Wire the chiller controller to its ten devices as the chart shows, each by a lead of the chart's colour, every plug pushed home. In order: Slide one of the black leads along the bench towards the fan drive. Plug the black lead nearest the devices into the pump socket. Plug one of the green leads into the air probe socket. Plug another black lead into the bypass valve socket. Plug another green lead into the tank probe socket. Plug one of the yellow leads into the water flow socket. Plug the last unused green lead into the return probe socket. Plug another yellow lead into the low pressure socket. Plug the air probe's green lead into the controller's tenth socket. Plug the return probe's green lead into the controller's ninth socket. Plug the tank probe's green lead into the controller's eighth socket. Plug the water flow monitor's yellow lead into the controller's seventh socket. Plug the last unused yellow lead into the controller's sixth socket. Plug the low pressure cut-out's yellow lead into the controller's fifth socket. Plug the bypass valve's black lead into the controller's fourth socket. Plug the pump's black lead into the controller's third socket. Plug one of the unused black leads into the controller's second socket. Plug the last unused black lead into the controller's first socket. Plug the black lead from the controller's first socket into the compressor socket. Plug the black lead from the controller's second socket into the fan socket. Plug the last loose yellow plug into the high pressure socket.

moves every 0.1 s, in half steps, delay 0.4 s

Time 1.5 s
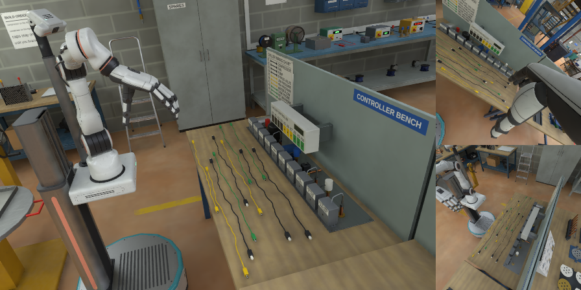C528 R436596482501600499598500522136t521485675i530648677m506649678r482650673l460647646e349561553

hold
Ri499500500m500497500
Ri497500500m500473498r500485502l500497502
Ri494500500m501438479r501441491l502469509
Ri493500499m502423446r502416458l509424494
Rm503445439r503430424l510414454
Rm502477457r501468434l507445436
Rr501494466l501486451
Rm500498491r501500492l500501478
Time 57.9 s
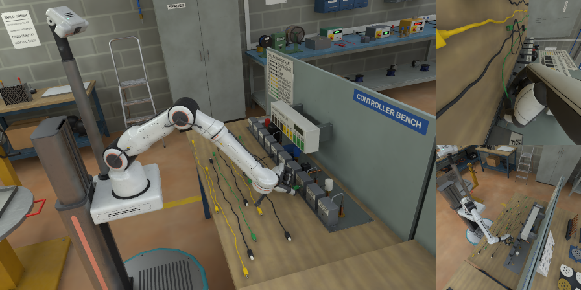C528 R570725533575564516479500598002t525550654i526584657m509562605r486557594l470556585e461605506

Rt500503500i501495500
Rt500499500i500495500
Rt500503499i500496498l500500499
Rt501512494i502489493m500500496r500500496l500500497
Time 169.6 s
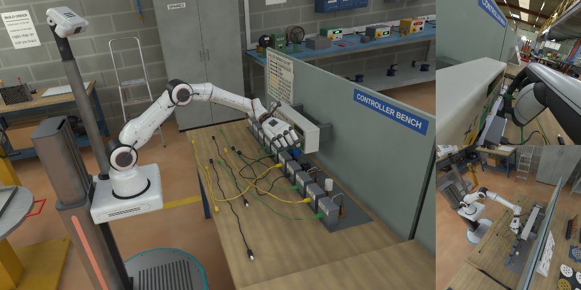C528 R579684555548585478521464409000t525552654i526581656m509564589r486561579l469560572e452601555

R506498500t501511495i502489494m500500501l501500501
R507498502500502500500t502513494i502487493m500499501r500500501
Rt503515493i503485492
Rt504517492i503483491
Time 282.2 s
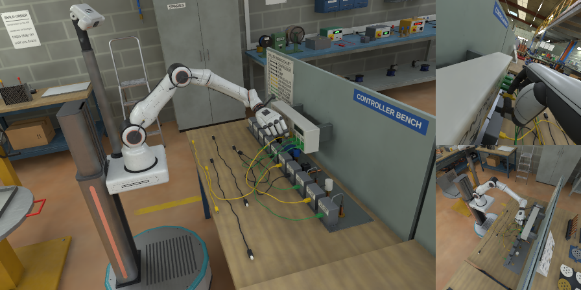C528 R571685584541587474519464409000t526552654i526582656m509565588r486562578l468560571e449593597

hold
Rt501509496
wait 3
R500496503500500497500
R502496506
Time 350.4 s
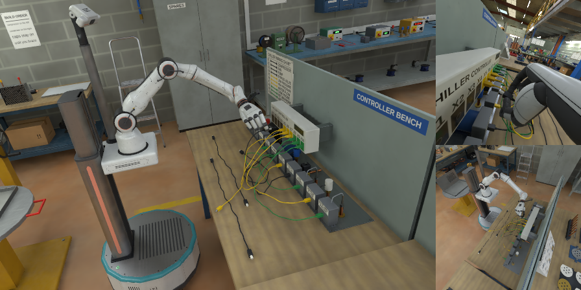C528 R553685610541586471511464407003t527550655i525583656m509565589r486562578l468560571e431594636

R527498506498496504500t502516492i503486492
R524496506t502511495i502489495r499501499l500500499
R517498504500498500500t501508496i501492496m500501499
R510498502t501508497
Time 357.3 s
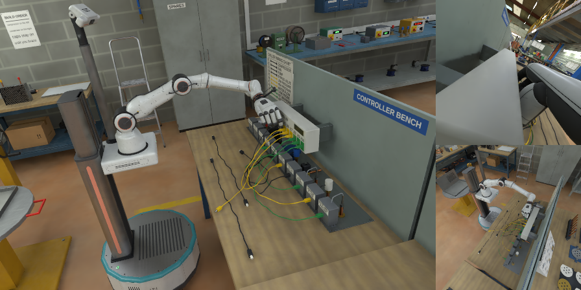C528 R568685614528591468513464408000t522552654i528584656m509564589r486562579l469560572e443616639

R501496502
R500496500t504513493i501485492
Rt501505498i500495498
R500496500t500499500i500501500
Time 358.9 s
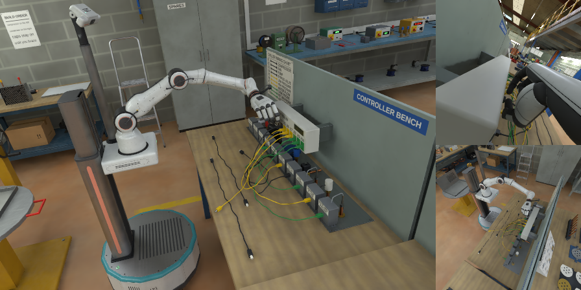C528 R563678616532585459517452414003t522549654i527586657m509563593r486559582l469558575e437606641

R458492497476472491500m500500503l501500502
R458492497481472493500m500500502r500500503l501500502
R455490497483470493500r500500503l501500502
R455490497486468493500l500499502
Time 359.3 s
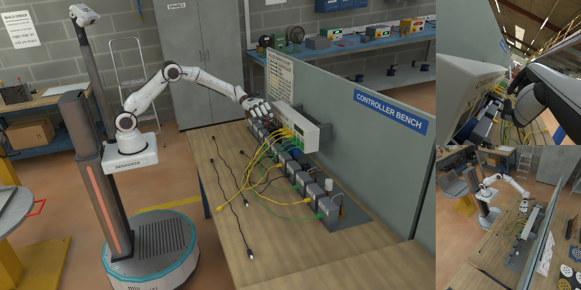C528 R556676616543575449526436428005t524548655i526586657m509562603r486558589l469557581e432598642

R454490495492466494500r500499502
R452488491496464493500
R452488491499464493500l501500500
R452490491503464495500
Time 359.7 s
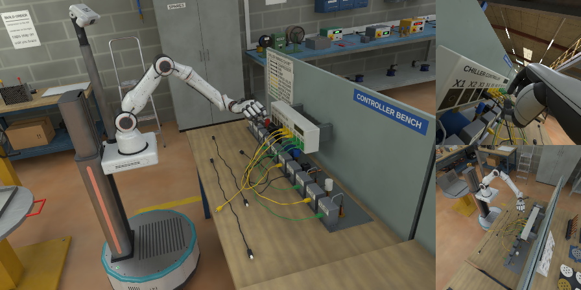C528 R547673617561563452538424448005t524548654i525586657m509562605r486558593l470556584e422585638

R454492493509464495500
R458496492513464497500
R464502495514464498500
R468508494517466501500
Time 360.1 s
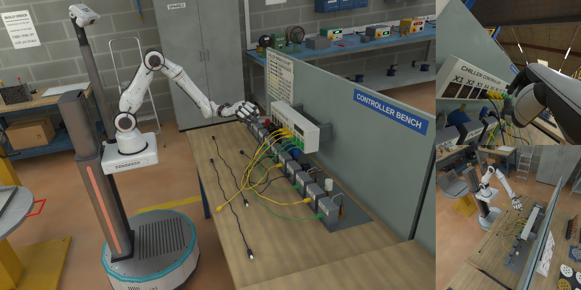C528 R538670616575559469546420461005t524548654i525586657m509562605r486557594l470556584e412576630

R472514495518466503500
R478518496518468505500
R485524498521468508500
R489528499520468511500
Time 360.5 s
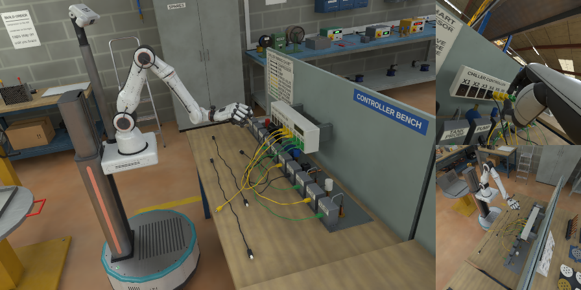C528 R530671617580559496555423467005t524548654i525586657m509562605r486557594l470556584e405571622

R494536500519470513500
R498538501517470514500
R501540502517470517500
R503540500514470517500
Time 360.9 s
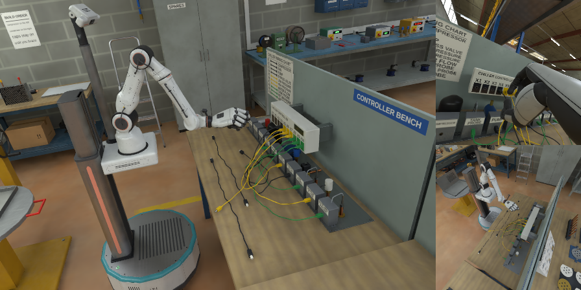C528 R526677619574563524567432471005t524548654i525586657m509562605r486557594l470556584e406571614

R506542500513470518500
R507542502509468519500
R507542502504468520500
R505540503501470520500
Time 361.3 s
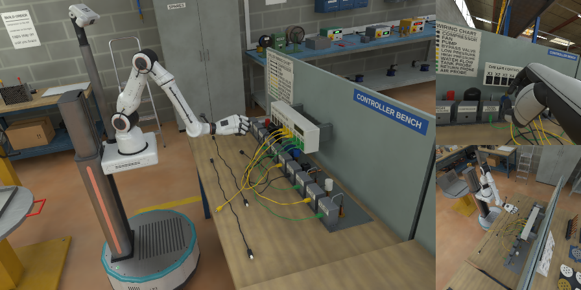C528 R524687621559566547580443480005t524548654i525586657m509562605r486557594l470556584e412576606

R507538505499470520500
R508538506493470519500
R508538506490470519500
R505536509487472519500
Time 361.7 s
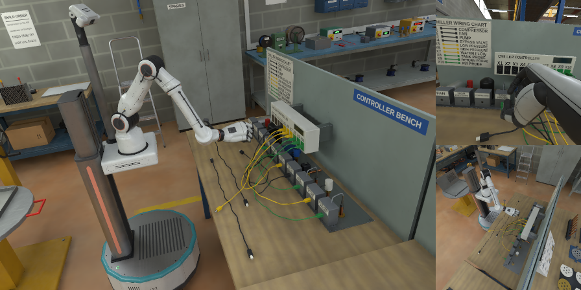C528 R524697623535571562590457498005t524548654i525586657m509562605r486557594l470556584e419583599

R504536510483474517500
R504534510479474516500
R504534510476474515500
R503532513476478515500
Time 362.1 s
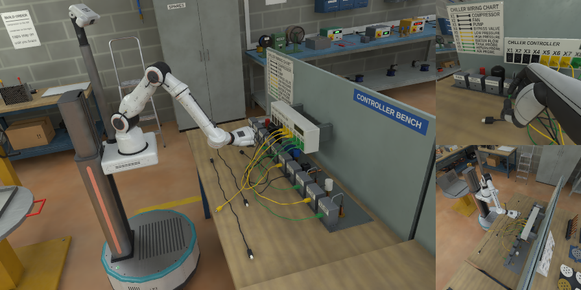C528 R524707626509577563594472522005t524548654i525586657m509562605r486557594l470556584e426590597

R502528511476482513500
R501522510479484510500
R501514507484490506500
R500508506490494504500
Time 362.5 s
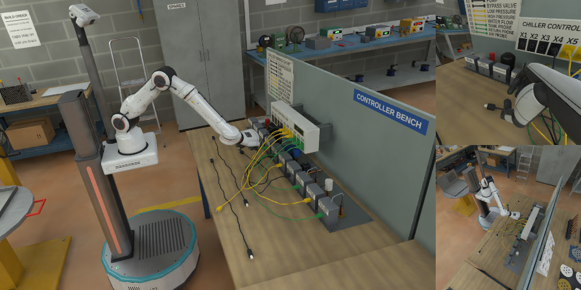C528 R524715627487586550590489542005t524548654i525586657m509562605r486557594l470556584e431596599

hold
hold
hold
hold
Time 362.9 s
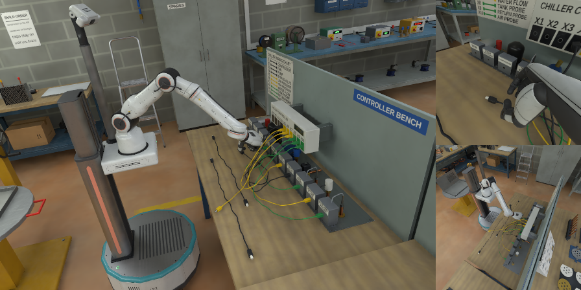C528 R524720628478590538586500550005t524548654i525586657m509562605r486557594l470556584e434598602

R498500501l500500501
R497500503
hold
hold
hold
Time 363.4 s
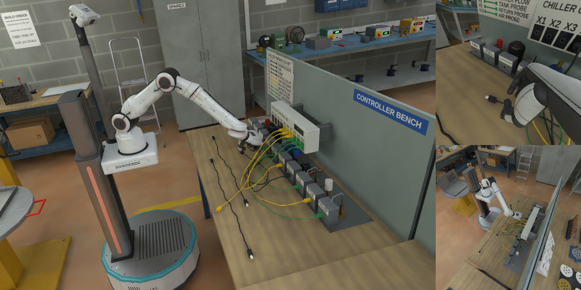C528 R524720628478590538586500551005t524548654i525586657m509562605r486557594l470556585e434598602

R494502508t501499500i500501500
R487506519l501499499
R479512534500502500500t500499500
R473518542499504498500l500500499
R473524539499504498500
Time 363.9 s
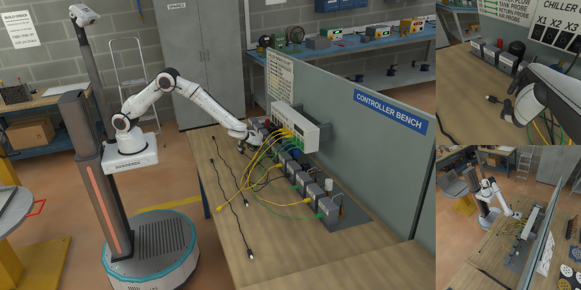C528 R523720629478590538586500551005t524548654i525586657m509562605r486557594l470556585e434598602

R480524528
R489526515500502500500
R495528507
R497524503
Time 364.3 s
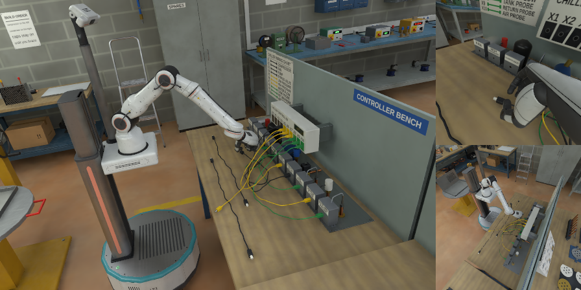C528 R519724637479590537587500549006t524547654i525587657m509562605r486557594l470555584e433596606

R497520500
R499510498502500499500
hold
R498498501
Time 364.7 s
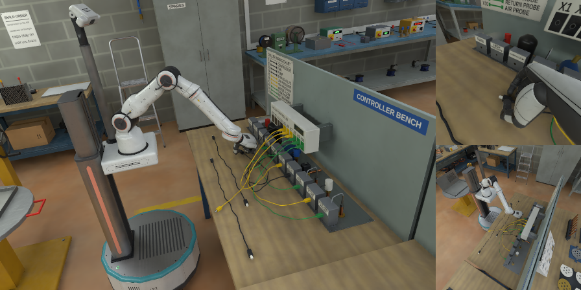C528 R518730639479590538588500548006t524547654i525587657m509562605r486557594l470555584e435598607

hold
hold
R497500500
R497502500
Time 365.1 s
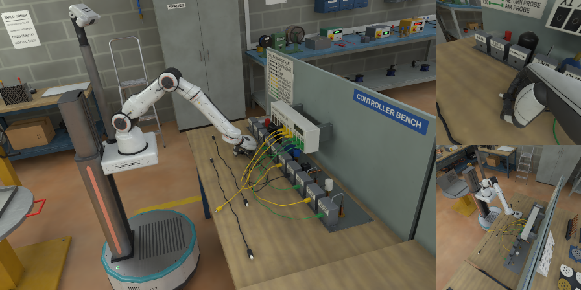C528 R518732639480590538588499548006t524547654i525587657m509562605r486557594l470555584e436599606

R499504498
R500504500t500503500i500497500
Rt500505500i500495500
Ri500495500
Rt500499500i500499500
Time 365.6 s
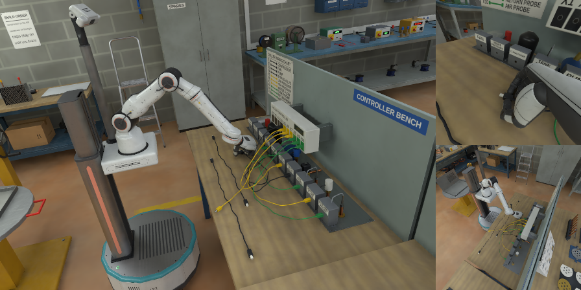C528 R517733639480590538588499548006t524547654i525587657m509562605r486557594l470555584e436600606

R496504501t501506497i501493496m500500498r500501497l501500499
Rt502514493i503486492m500499495r500500496l501501496
Rt502519490i503481489r500500496
R497502500t502518491i503483490m500500495r500500496l501501496
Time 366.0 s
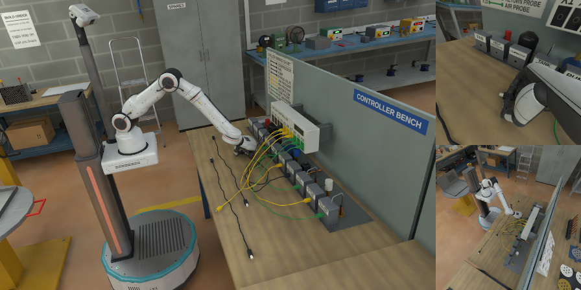C528 R518733639480590538588499548003t524549655i525584657m509562605r486557594l470555584e436600606

Rt502519491i504482490m500500495r500500496l501501497
Rr500500496l501501497
Rm500500496r500501496l500501497
Rm500500496r500501496l500501497
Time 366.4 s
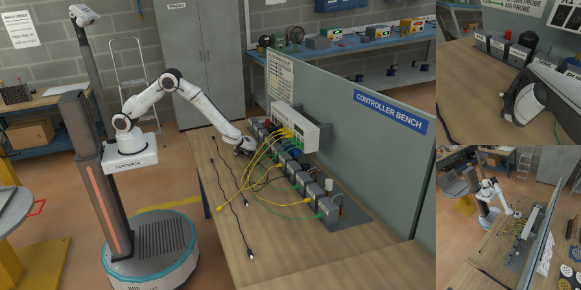C528 R518733639480590538588499548001t525550653i525583656m509561600r486557589l470556580e436600606

hold
Rm500501496r499501496l500501497
hold
R497496500
